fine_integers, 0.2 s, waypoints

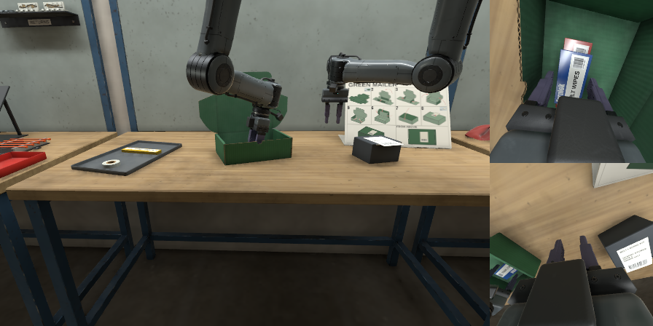R 376 -83 127, 0 0 -100, -16 -99 0, 33. L 285 232 37, -7 20 -98, 94 35 0, 67. Base. Camera -680 205 323, 94 6 -34, 6 -100 -2
37576,-8314,12679,31290,-2542,-27,3321,28456,23156,3704,-16941,-24331,-1794,6733,0,0,0

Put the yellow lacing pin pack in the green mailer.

37602,-8261,12688,31293,-2544,-25,3321,28592,23359,8898,-16955,-24334,-1820,6733,-11,-10,4
